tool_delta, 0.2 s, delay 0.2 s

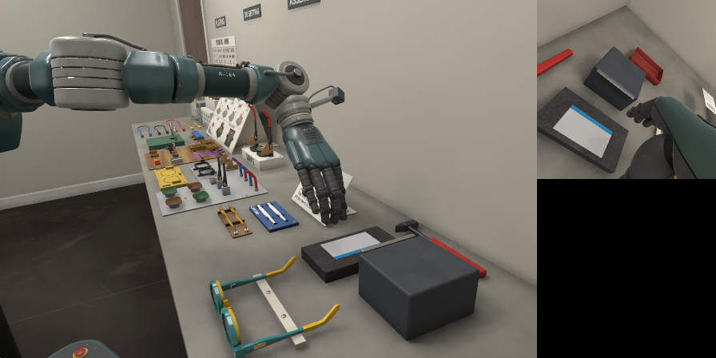R 75 274 599, -1 100 0, 38 0 -93, 96, tips 15 -12 123, 21 106 124, 4 106 125, -13 107 122, -28 104 102. Base. Camera 382, -3 35 94, 100 7 0

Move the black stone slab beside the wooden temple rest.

R534524531500500501500 B500500500
